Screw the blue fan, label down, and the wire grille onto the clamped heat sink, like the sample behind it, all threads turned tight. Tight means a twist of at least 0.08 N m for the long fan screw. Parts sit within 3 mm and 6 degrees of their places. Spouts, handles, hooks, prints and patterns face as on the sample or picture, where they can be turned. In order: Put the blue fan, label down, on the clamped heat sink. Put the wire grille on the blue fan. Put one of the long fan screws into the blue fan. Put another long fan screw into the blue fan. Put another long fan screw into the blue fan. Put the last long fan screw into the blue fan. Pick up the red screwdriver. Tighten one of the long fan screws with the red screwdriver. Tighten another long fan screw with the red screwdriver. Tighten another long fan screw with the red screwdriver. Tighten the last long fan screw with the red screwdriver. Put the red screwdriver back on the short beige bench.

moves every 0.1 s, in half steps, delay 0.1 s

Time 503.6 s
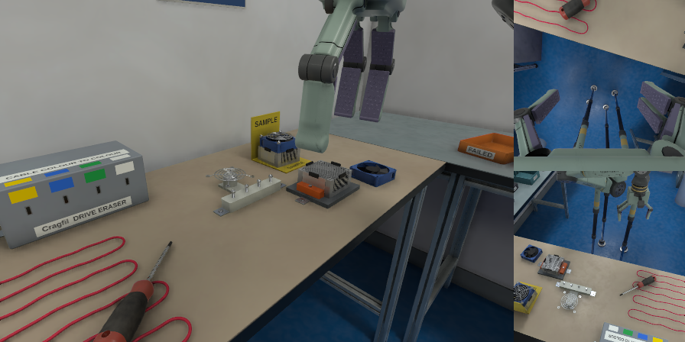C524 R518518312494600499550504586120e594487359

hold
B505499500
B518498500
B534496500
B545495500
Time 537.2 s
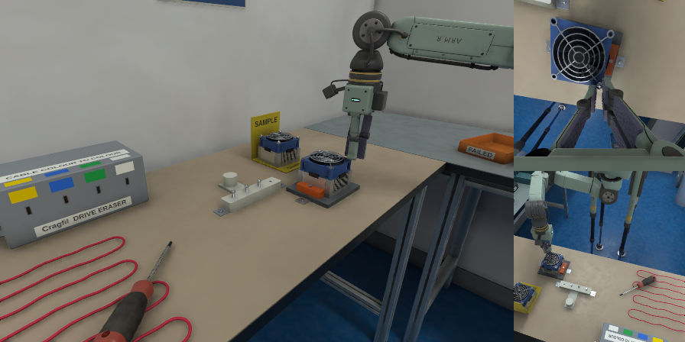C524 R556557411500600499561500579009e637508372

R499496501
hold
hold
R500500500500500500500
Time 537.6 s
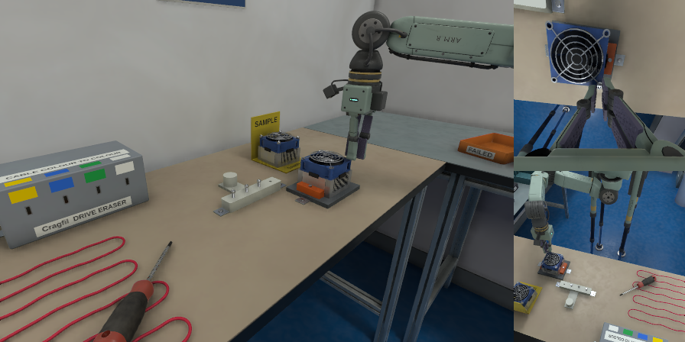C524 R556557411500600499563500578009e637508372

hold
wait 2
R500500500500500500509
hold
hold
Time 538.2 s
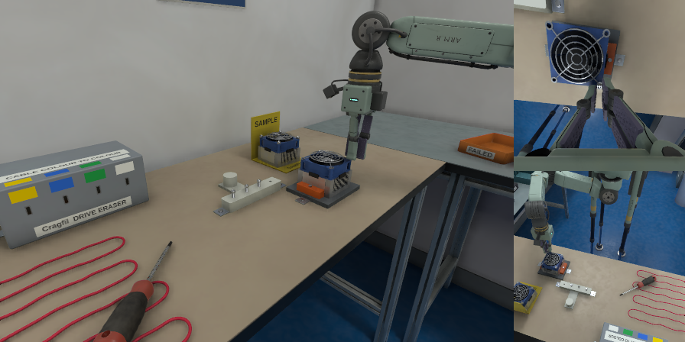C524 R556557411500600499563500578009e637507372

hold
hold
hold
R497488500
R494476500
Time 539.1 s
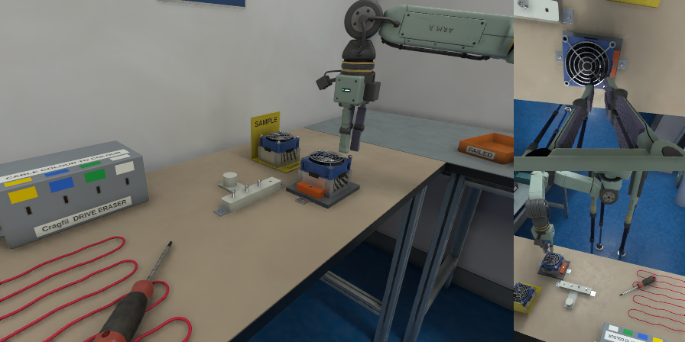C524 R547552410500600500564500577018e629504375

R392506490500508500500
R391506491501508501500
R388506491501508501500
R388508491501508501500
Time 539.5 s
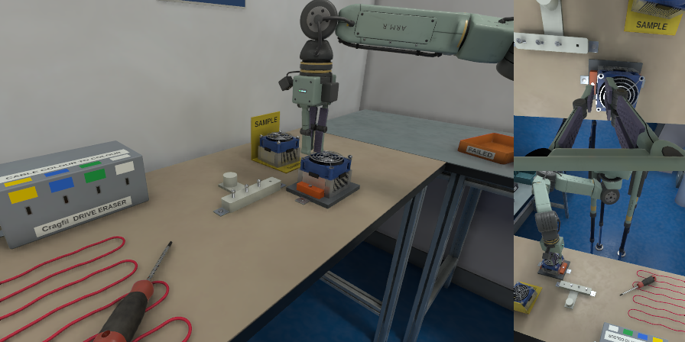C524 R528553408501600500567500574018e615503380

R395516490501508501500
R408526491501506501500
R429542494
R449556496
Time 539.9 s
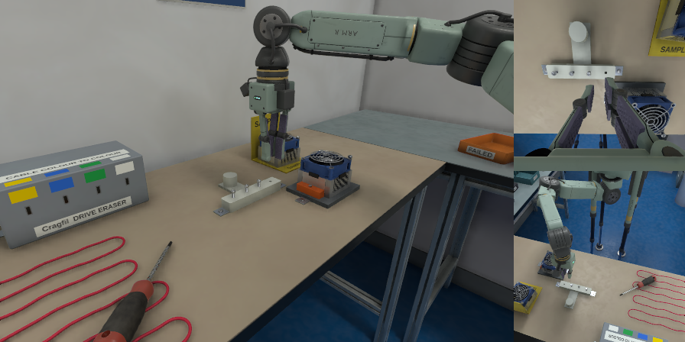C524 R506558406501600500571500570018e593505384

R472558498
R487550499
R497534500
R500520500500502500500
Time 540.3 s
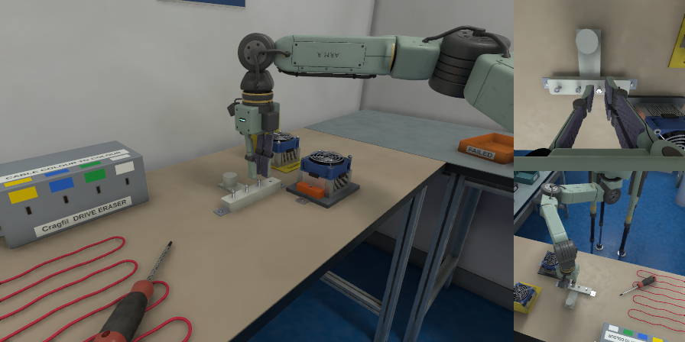C524 R502569406500600500571500571018e589510385

R500508500
hold
R500500500
hold
R500500500500500500489
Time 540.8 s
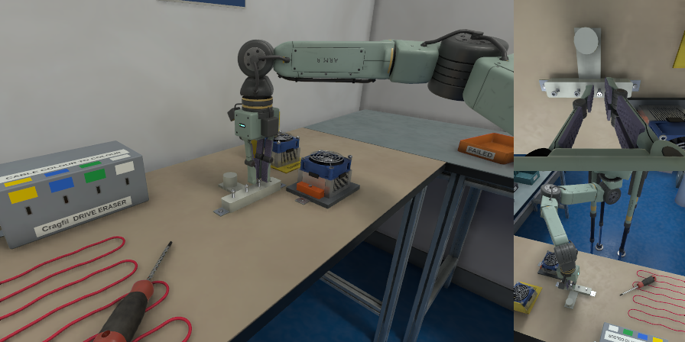C524 R502570406500600500572500570018e589510385

hold
hold
hold
hold
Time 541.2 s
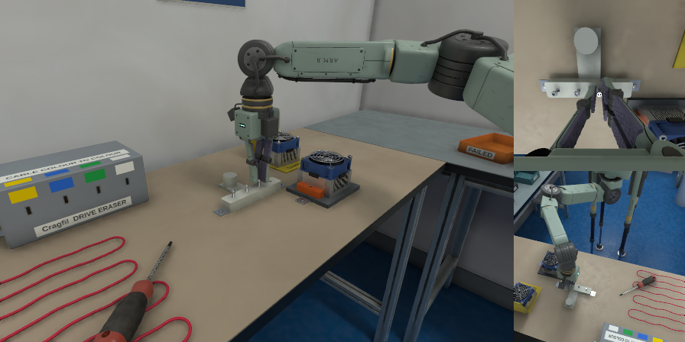C524 R502570406500600500572500570009e589510385

hold
R500500500500500500497
hold
hold
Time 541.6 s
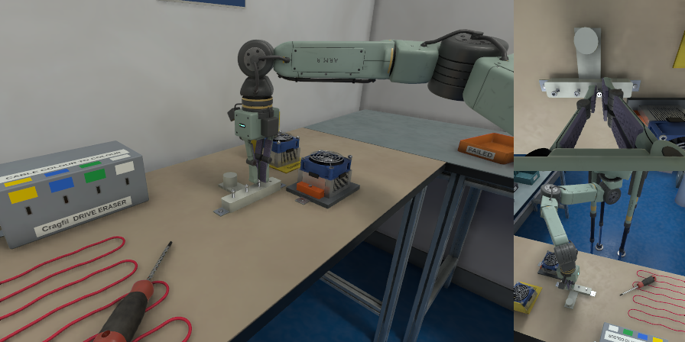C524 R502570406500600500572500570009e589510385

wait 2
R500486500
R500472500500498500500
R504450501500490500500
R509434503500478500500
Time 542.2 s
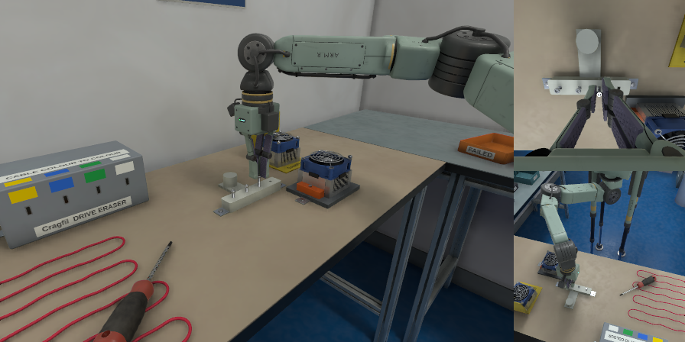C524 R502564406500600500570500572009e589508384

R516418504499460501500
R523416505500444500500
R534428507500430500500
R541444508500420500500
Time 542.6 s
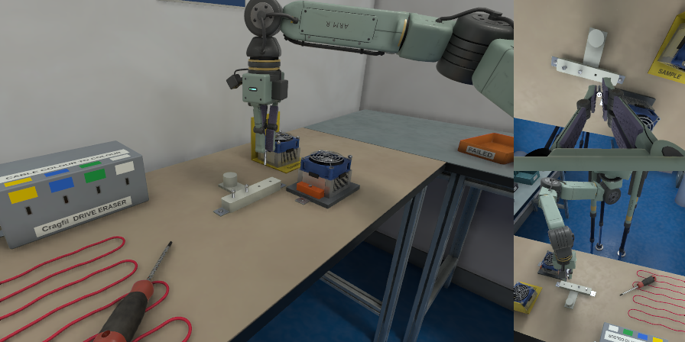C524 R505550406500600500545500589009e591503383

R550470511499414499500
R554488512499414499500
R557498512500414500500
R556500511500414500500
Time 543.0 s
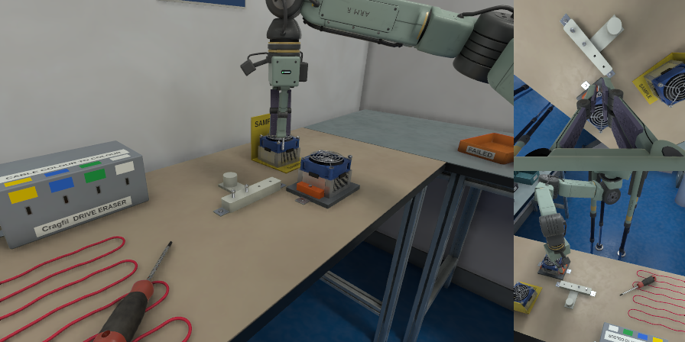C524 R516544409500600500487500599009e599502383

R550504508500426500500
R540510507499444499500e534496493
R527514506499464499500e527490492
R516512504501482499500
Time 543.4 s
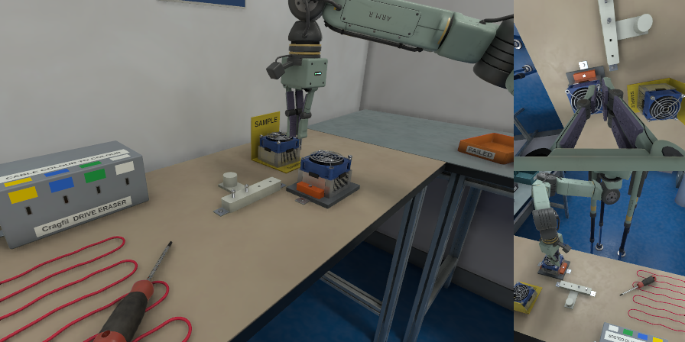C524 R526545411500600500441500581009e609504382

R504510501
R501504501
hold
hold
R500500500
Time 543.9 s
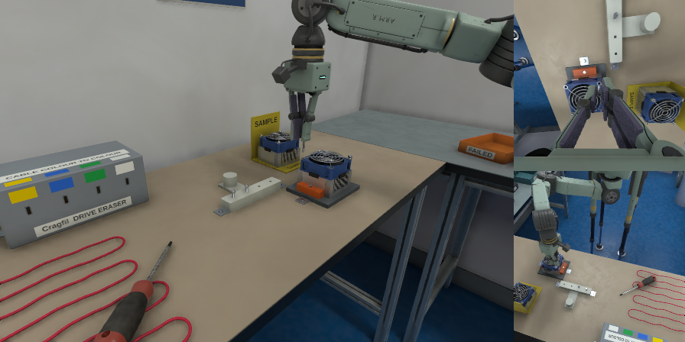C524 R527547411500600500439500579009e610504382

R501506499
R501510499
R500512500
R500512500
R500512500
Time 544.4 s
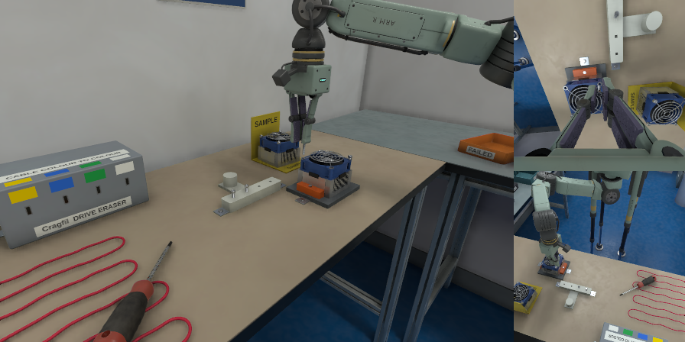C524 R527548411500600500439500579009e610505382

R500510500
R500510500
R500512500
R500512500
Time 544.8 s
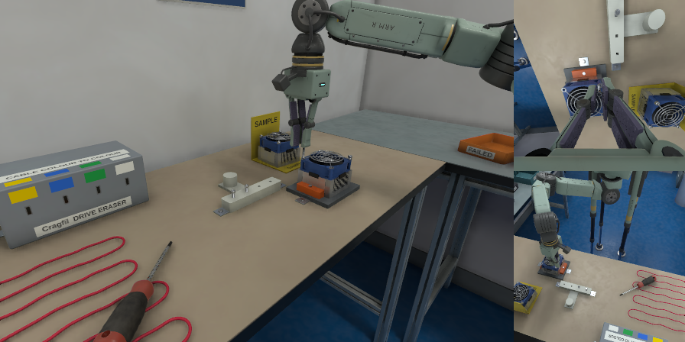C524 R527550411500600500439500579009e611506382

hold
hold
hold
R500508500
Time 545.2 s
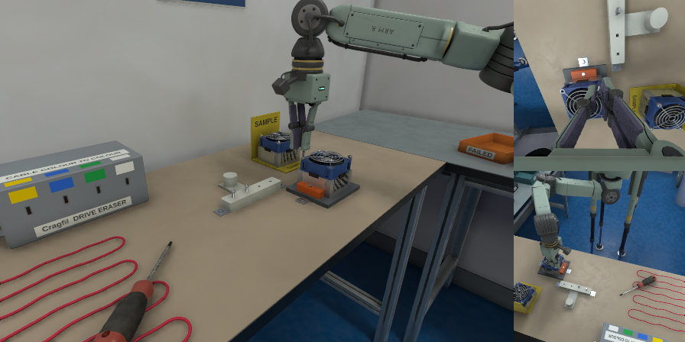C524 R527552411500600500439500579009e611507382

R500516500
R500522500
R499520499
R499518499
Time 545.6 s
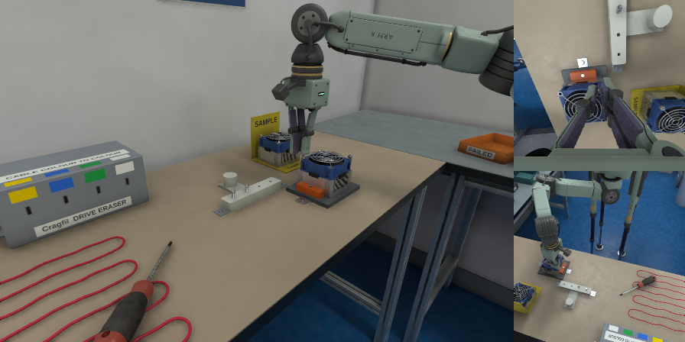C524 R527555411500600500439500579009e611508382

R500514500500502500500
R501508501499516501500
R499502499499530501500
R497502500500538500500
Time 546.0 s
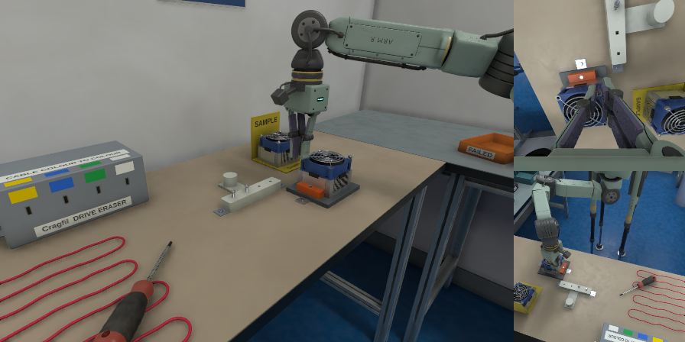C524 R527557411500600500447500585009e612509383

R497502500500536500500
R499500499500524500500
R499496499
hold
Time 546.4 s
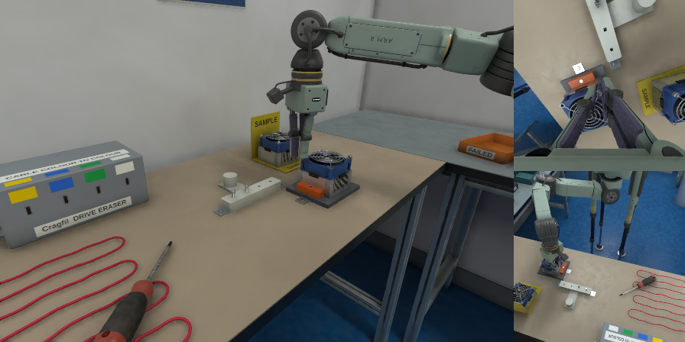C524 R527557411500600500463500593009e611508382

hold
hold
R500500500
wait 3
R500500500500500500509
